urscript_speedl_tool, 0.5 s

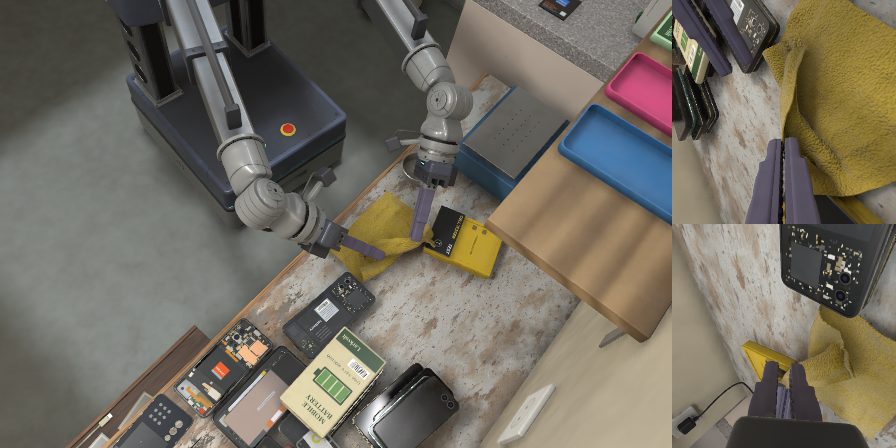R 133 907 425, 79 61 -3, -47 64 61, 9. L 213 926 474, -15 69 -71, -11 70 70, 2. Camera 1740, 7 88 47, 100 -7 0

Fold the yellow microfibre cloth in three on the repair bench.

speedl(in_tool([-0.022, -0.095, 0.118, -0.34, -0.28, 0.50]), a=5) # right
rq_move(235) # right
speedl(in_tool([0.000, 0.000, 0.000, 0.00, 0.00, 0.00]), a=5) # left
rq_move(255) # left
